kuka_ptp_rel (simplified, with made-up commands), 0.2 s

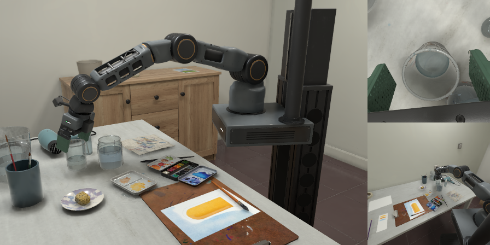R joints -24 67 47 -19 54 -121, 688 229 93, 32 -14 -94, -42 -91 0, 94. Torso joints 469. Camera 417 1233 469, -8 -95 -31, -100 9 0

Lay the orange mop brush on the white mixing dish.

PTP_REL {A1 -0.62, A2 -3.70, A3 2.47, A4 0.44, A5 1.75, A6 0.85}
GRIP(91.0)
